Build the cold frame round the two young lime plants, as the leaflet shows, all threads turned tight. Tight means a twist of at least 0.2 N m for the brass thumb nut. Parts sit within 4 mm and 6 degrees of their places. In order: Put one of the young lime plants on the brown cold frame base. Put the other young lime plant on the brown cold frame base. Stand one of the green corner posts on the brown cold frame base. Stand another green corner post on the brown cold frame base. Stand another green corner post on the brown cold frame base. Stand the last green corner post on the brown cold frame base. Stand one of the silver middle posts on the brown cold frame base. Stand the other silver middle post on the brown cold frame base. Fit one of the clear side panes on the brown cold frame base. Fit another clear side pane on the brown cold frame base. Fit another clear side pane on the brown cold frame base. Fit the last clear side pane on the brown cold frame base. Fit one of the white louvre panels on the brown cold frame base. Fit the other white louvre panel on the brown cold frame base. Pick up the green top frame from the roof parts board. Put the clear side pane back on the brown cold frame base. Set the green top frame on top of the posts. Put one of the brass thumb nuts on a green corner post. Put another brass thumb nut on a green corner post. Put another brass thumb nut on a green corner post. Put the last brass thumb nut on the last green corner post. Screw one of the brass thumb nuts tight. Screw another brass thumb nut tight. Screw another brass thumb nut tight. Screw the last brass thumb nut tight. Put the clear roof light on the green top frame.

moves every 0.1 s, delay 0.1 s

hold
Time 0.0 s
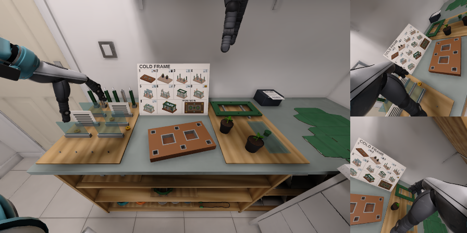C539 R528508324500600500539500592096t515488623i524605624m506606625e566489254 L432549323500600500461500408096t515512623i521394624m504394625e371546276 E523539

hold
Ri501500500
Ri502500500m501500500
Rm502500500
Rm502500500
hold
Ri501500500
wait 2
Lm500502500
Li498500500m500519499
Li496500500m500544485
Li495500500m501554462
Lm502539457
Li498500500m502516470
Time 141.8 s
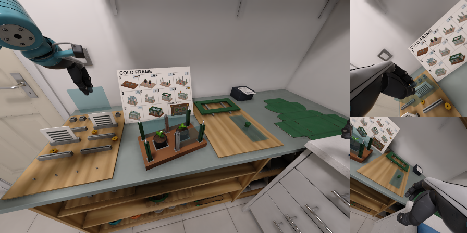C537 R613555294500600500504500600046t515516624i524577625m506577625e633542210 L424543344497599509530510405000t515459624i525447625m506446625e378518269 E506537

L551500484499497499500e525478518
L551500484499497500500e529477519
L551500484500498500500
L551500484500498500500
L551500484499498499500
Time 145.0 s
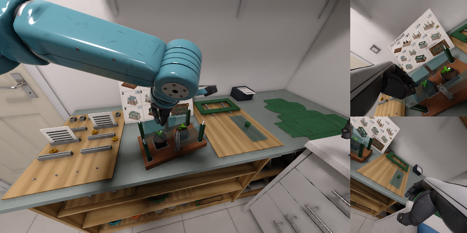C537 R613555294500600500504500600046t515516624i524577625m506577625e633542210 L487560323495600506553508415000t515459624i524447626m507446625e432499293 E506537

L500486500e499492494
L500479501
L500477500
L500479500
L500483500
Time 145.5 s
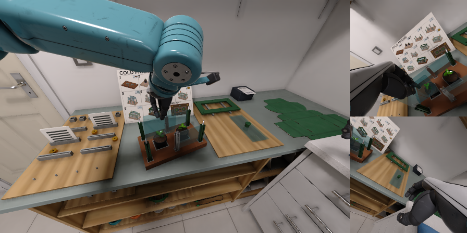C537 R613555294500600500504500600046t515516624i524577625m506577625e633542210 L487553323495600506552508415000t515459624i524447626m507445626e431496290 E506537

L500490500
hold
hold
hold
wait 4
L499506501501500497500
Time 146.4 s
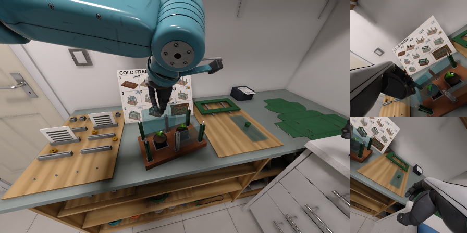C537 R613555294500600500504500600046t515516624i524577625m506577625e633542210 L487548323495600506553508415000t515459624i524447626m507445626e431494289 E506537

L499512501502501495500
L499516500502501496500
L500515500
L501512500
L500508500
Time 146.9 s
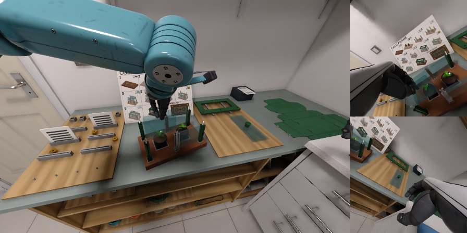C537 R613555294500600500504500600046t515516624i524577625m506577625e633542210 L487555324500600508552507415000t515459624i524447626m507445626e429497291 E506537

L500506500
L500507500
L500510500e502501501
L500511499
L500507499
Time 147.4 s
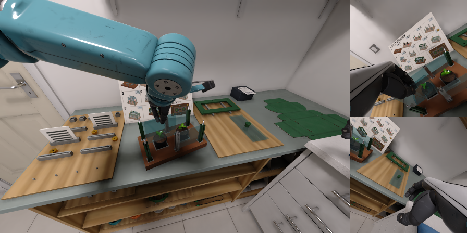C537 R613555294500600500504500600046t515516624i524577625m506577625e633542210 L487558324500600508552507415000t515459624i524447626m507445626e429498292 E506537

hold
hold
Lt504484494i497510495m499507496
hold
L500496500
L500489500
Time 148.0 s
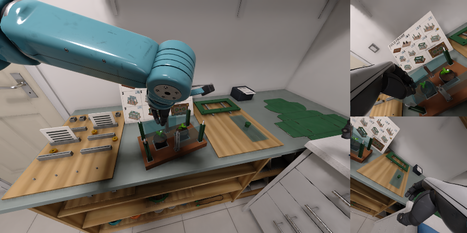C537 R613555294500600500504500600046t515516624i524577625m506577625e633542210 L487560323500600508552507415000t515459625i524447626m506445625e429499292 E506537

L500482500
L500478500
L500478501
L500481500
L500487500
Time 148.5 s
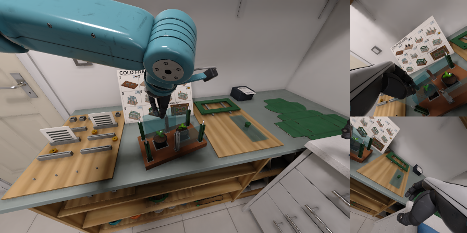C537 R613555294500600500504500600046t515516624i524577625m506577625e633542210 L487551324500600508552507415000t515459624i524447625m506446625e428496290 E506537

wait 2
L500500500
hold
L500501500
L500505501496502500500
L500509502493503500500
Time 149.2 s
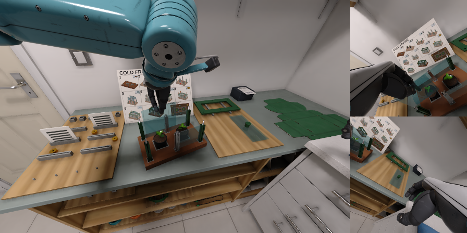C537 R613555294500600500504500600046t515516624i524577625m506577625e633542210 L487548324500600508552507415000t515459624i524447625m506446625e428495289 E506537

L500512502495503500500
L500514501
L500512500e500503502
L500509499e501500500
L500507499
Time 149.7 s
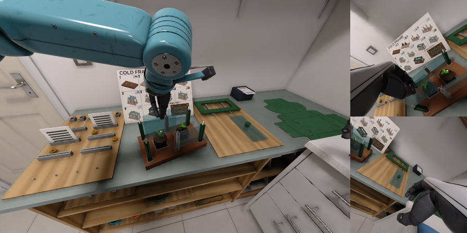C537 R613555294500600500504500600046t515516624i524577625m506577625e633542210 L487554324500600502549502413000t515459624i524447625m506446625e427498291 E506537

L500507500
L500509500
L500511500
L500508500
hold
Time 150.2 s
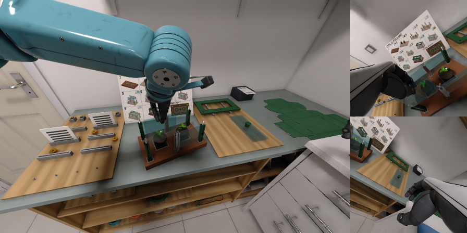C537 R613555294500600500504500600046t515516624i524577625m506577625e633542210 L487559324500600502549502413000t515459624i524447625m506446625e428499292 E506537

hold
hold
hold
L500493500
L500485500
L500479500
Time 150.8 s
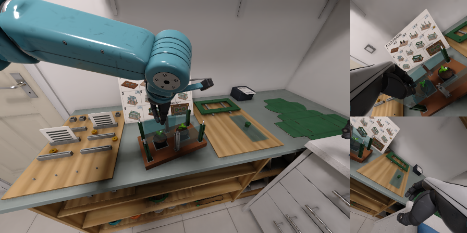C537 R613555294500600500504500600046t515516624i524577625m506577625e633542210 L487558324500600502549502413000t516459625i524447625m506446625e428499292 E506537

L500477500
L500479500
L500483500
L500491500
L500497500
